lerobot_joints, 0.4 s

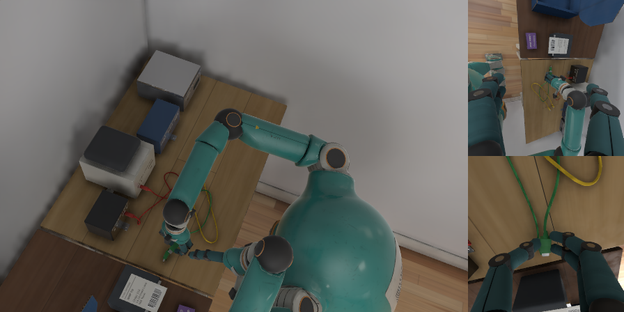R joints 132 27 -88 88 106 -77 -79, 443 112 870, -1 5 -100, -97 24 2, 12, tips 0 -16 144, 12 14 146, -12 14 146. L joints 161 91 -57 126 -44 115 84, 277 228 1186, 38 0 -92, 92 0 38, 126, tips 0 75 145, 12 -74 147, -12 -74 147. Torso joints 369. Base. Camera 253 540 2221, 8 -51 -86, -94 -33 11
{"right_j1.pos": 131.6, "right_j2.pos": 26.5, "right_j3.pos": -88.1, "right_j4.pos": 87.8, "right_j5.pos": 105.7, "right_j6.pos": -76.8, "right_j7.pos": -78.7, "right_grip.pos": 10, "right_thumb_x.pos": 0.0, "right_thumb_y.pos": -15.6, "right_thumb_z.pos": 144.5, "right_index_x.pos": 11.5, "right_index_y.pos": 13.8, "right_index_z.pos": 145.6, "right_middle_x.pos": -11.5, "right_middle_y.pos": 13.6, "right_middle_z.pos": 145.7, "left_j1.pos": 160.9, "left_j2.pos": 90.6, "left_j3.pos": -56.7, "left_j4.pos": 126.2, "left_j5.pos": -44.4, "left_j6.pos": 114.7, "left_j7.pos": 83.6, "left_grip.pos": 100, "left_thumb_x.pos": 0.0, "left_thumb_y.pos": 75.1, "left_thumb_z.pos": 145.4, "left_index_x.pos": 11.5, "left_index_y.pos": -74.0, "left_index_z.pos": 146.6, "left_middle_x.pos": -11.5, "left_middle_y.pos": -74.0, "left_middle_z.pos": 146.6, "t1.pos": 369.1, "forward.pos": 0.0, "left.pos": 0.0, "turn_left.pos": 0.0}

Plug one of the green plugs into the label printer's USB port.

{"right_j1.pos": 133.3, "right_j2.pos": 40.5, "right_j3.pos": -91.7, "right_j4.pos": 93.3, "right_j5.pos": 109.5, "right_j6.pos": -76.0, "right_j7.pos": -60.2, "right_grip.pos": 0, "right_thumb_x.pos": 0.0, "right_thumb_y.pos": -2.1, "right_thumb_z.pos": 139.1, "right_index_x.pos": 11.5, "right_index_y.pos": 2.8, "right_index_z.pos": 141.6, "right_middle_x.pos": -11.5, "right_middle_y.pos": 2.6, "right_middle_z.pos": 141.6, "left_j1.pos": 161.1, "left_j2.pos": 90.4, "left_j3.pos": -56.6, "left_j4.pos": 125.9, "left_j5.pos": -44.4, "left_j6.pos": 115.0, "left_j7.pos": 83.6, "left_grip.pos": 100, "left_thumb_x.pos": 0.0, "left_thumb_y.pos": 75.1, "left_thumb_z.pos": 145.4, "left_index_x.pos": 11.5, "left_index_y.pos": -74.0, "left_index_z.pos": 146.6, "left_middle_x.pos": -11.5, "left_middle_y.pos": -74.0, "left_middle_z.pos": 146.6, "t1.pos": 367.2, "forward.pos": 0.1, "left.pos": 0.0, "turn_left.pos": 0.0}
